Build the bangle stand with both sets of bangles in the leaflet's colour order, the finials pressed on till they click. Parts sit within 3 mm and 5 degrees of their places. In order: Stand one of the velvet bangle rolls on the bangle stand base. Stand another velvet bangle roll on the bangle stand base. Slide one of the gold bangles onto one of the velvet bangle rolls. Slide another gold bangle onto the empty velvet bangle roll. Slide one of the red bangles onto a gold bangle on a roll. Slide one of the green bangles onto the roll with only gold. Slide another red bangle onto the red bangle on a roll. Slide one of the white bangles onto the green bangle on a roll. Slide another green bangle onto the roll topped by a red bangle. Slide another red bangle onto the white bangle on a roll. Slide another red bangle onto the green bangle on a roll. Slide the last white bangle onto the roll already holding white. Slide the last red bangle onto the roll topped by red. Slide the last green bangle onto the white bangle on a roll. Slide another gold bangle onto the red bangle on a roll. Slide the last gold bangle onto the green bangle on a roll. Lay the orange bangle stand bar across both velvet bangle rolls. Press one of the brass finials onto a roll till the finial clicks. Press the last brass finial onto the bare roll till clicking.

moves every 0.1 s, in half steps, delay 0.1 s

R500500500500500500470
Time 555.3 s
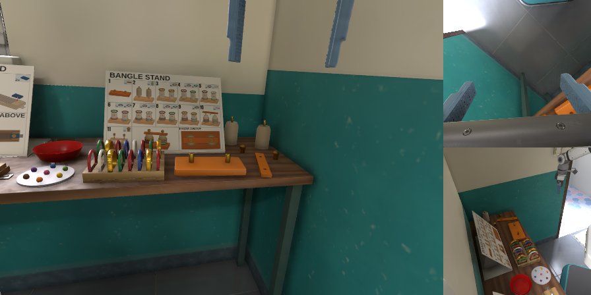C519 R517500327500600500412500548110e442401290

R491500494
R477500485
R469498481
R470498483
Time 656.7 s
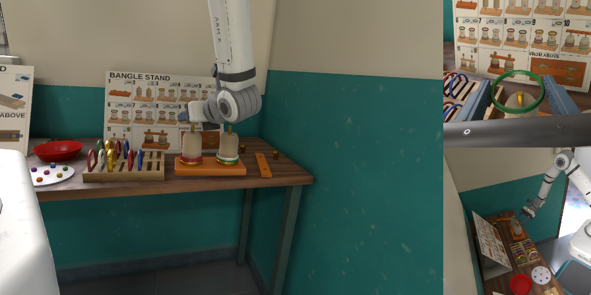C519 R482537416453532582586499550067e485432341

hold
hold
R496522507
R494544513
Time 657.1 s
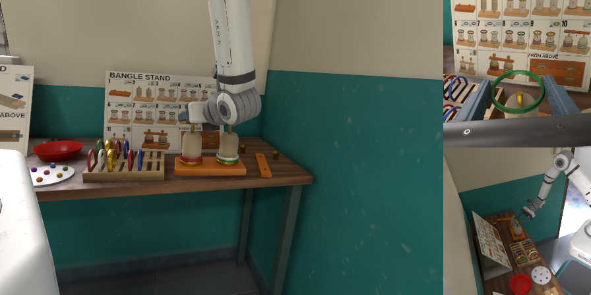C519 R482537416453531583587500549067e485433341

R494556513
R498558506
R499566502
R500574500
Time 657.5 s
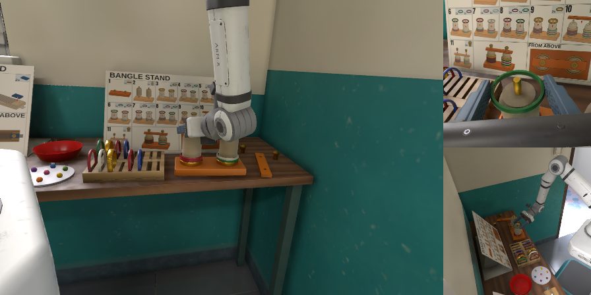C519 R481548418453531583587500550067e488442347

R500564500
R500546500
R498524499
R498508499
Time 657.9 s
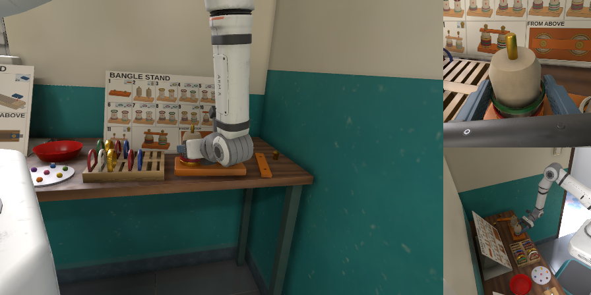C519 R481561418453531583587500550067e493453352

hold
hold
R500500500500500500510
hold
hold
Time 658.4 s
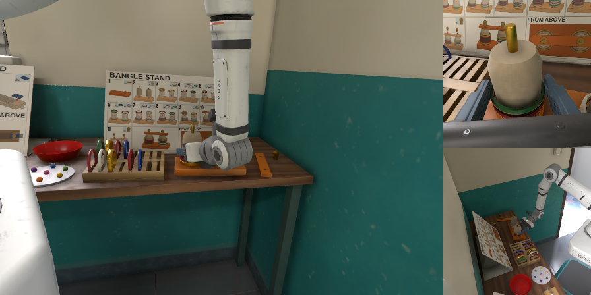C519 R481562418453531583587500549067e493454353

hold
R504490491
R511474479
R520452463498498499500
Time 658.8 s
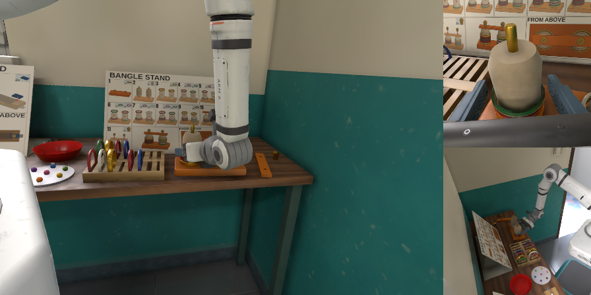C519 R481562418453531583587500549077e493453352

R525434452497496493500
R519430453494490487500
R506438468490484479500
R494450484487482472500
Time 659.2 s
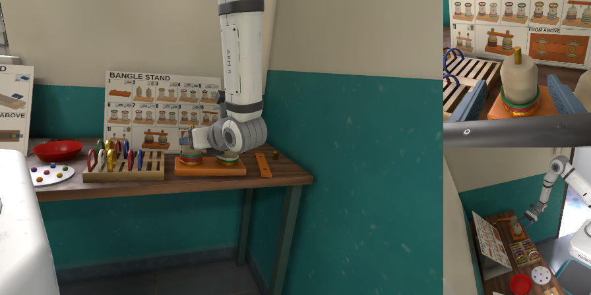C519 R485549408452535580585497552077e493440342

R486460488486480470500
R480468490486480470500
R477478492486480470500
R468488494486480470500
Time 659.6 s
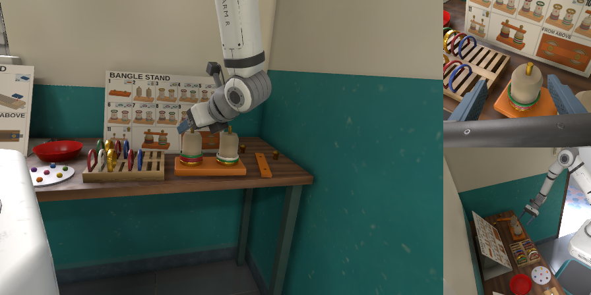C519 R483540405451553569575485564077e482426335

R464498493485480471500
R460504495487480472500
R459510497488480471500
R454514496486482470500
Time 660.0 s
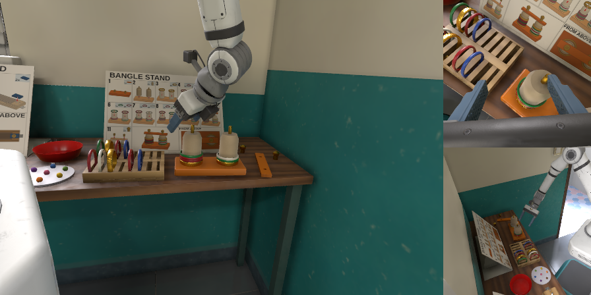C519 R476539404455570556560477577077e471419334

R454514496486482470500
R456512498486480470500
R456514498485480471500
R454514496487480472500
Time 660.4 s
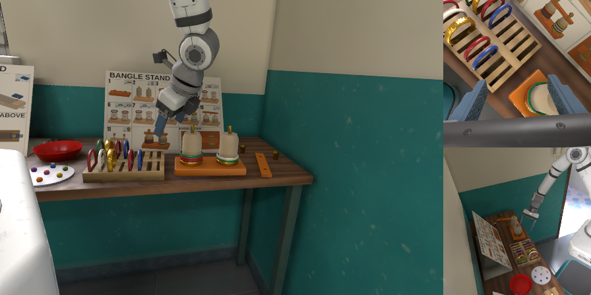C519 R466542403466584543543473586077e461415335

R454512496488482471500
R457512496486482470500
R459512497485480471500
R462514499485480471500
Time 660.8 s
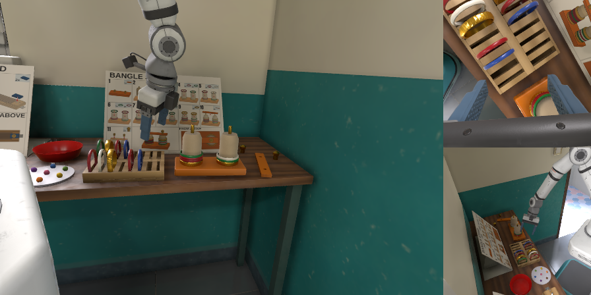C519 R456545403480593530524475594077e450413336

R466514497486480470500
R469516496486480470500
R472518496488482471500
R476520496488482471500
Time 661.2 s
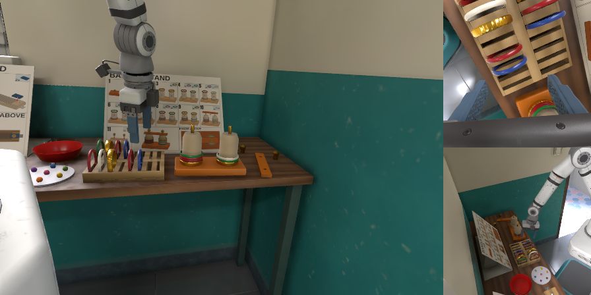C519 R449548402498598519504482598077e441414340

R481520497486480470500
R485520497485482471500
R487518498487482472500
R488516497489484476500
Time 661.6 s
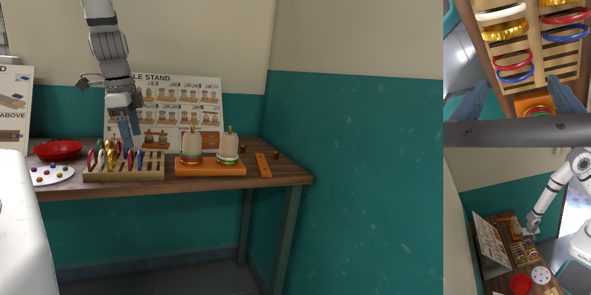C519 R444553402517598510488492599077e433417345

R489512498493488481500
R496506499495494490500
R498502499498498496500
hold
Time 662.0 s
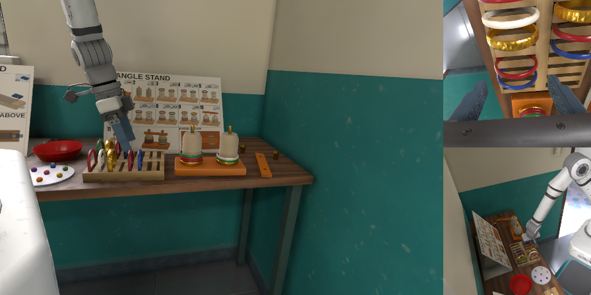C519 R442556401530595506478500598077e428420349

hold
hold
R500516500
R501532498
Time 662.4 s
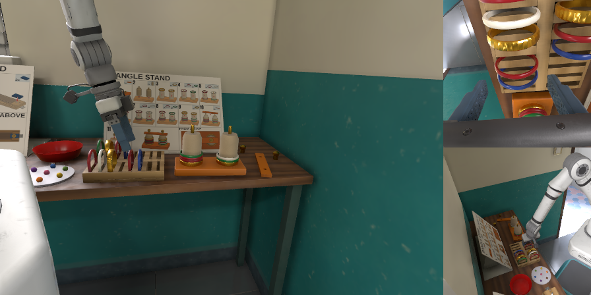C519 R442556401530595506478500598077e428420349

R502544501
R500548500
R501542498
R500532500
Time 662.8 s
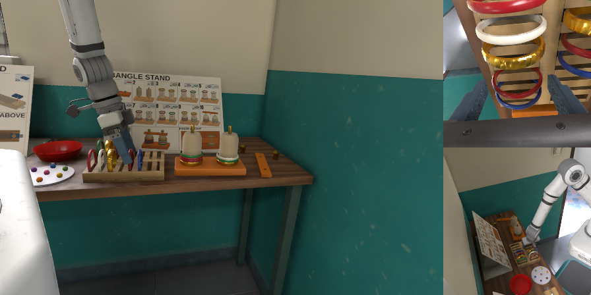C519 R442565401530595506478501598077e427426355

R500518500
R500510500
hold
hold
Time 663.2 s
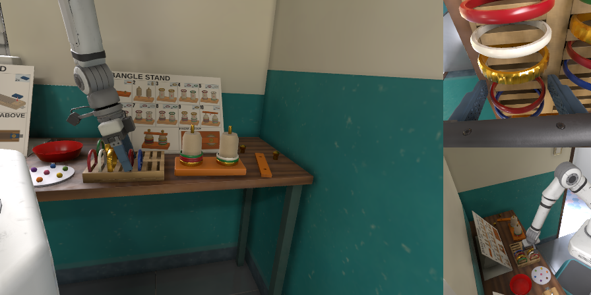C519 R442569401530595506478501598077e427429359

hold
R500498500500500500486
hold
R500500500
hold
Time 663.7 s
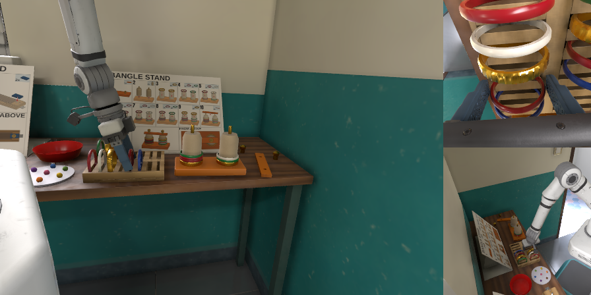C519 R442569401530595506478501598068e427429359

hold
hold
R500488500
R500466500
R501438498
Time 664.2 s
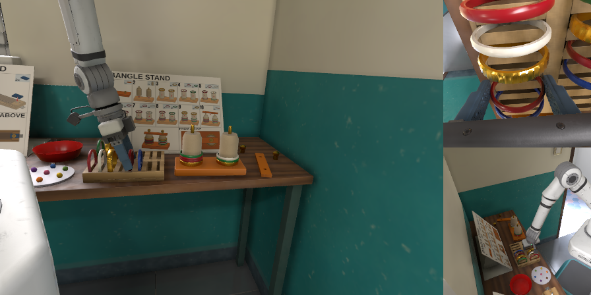C519 R442568401530595506478501598067e427428358

R501414498
R507406500503504507500
R516412501502508518500
R528428504504510527500
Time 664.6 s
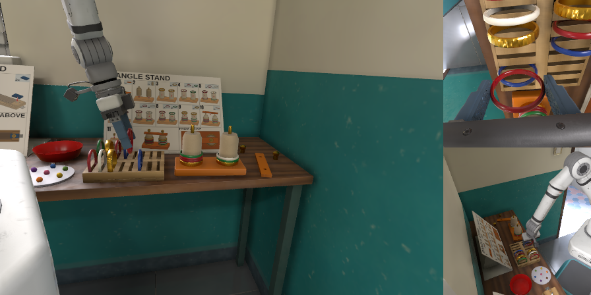C519 R443552401529596507479499598067e429418346

R534446506505512532500
R539458506504512534500
R544466510504512534500
R549474513506512535500
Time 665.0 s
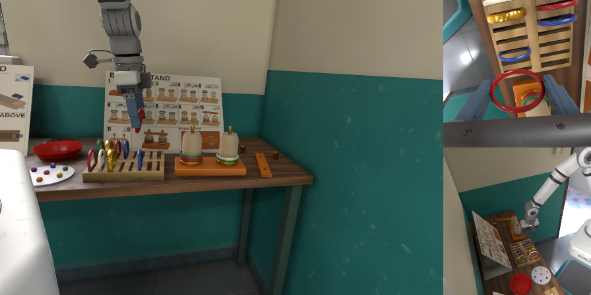C519 R450539402507599508489492599067e438411336

R553480513506514535500
R559486515506514535500
R564492518506512535500
R568498521506512535500
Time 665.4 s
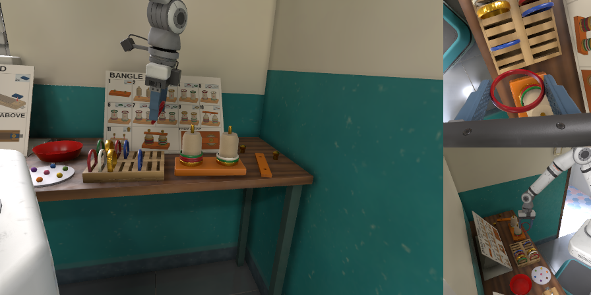C519 R461534405482598513501487599067e449412334

R568500521506512535500
R569498519506514535500
R571498520506514535500
R569498519506512535500
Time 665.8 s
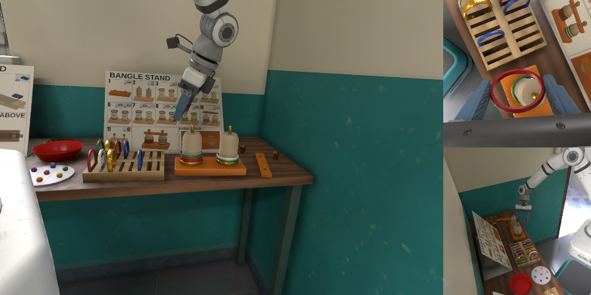C519 R476534409459589520514485598067e464419339

R565500521507512533500
R562500519507514533500
R557502518506514535500
R553504518506514535500
